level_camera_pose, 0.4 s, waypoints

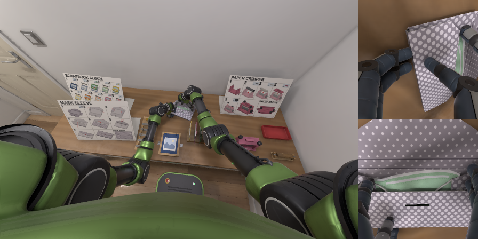R 39 806 583, 5 100 8, 95 -2 -32, 126, tips 0 -75 145, 12 74 147, -12 75 146. L -48 805 522, 21 94 26, 59 -34 73, 16, tips 0 17 145, 12 -16 147, -12 -16 147. Base. Head 6 60. Camera 826, 0 87 50, 100 0 0
R510702396505600508595498468126t500500500i500500500m500500500 L488701381521594526559466573016t500500500i500500500m500500500 B500500500 E500500

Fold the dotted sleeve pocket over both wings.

R510703395505600508595498468126t500503501m500501500 L488701381521594527559466573013i500505498
